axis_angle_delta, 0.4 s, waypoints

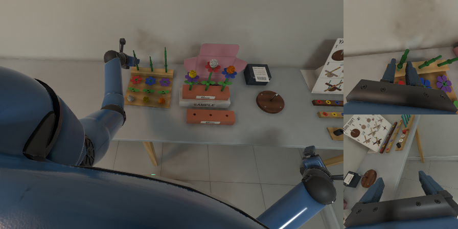R 454 -431 962, 71 -41 -57, -65 -70 -30, 94. L 703 519 913, 73 3 -68, 4 -100 0, 29. Base. Camera 92 26 1604, 45 19 -87, 39 -92 0

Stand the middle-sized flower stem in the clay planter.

right position: 0.0 0.0 0.0
left position: 0.5 0.0 -0.2; rotation: 0.36 -0.93 -0.01 0.4; gripper: 0.0
base: 0.0 0.0 0.0
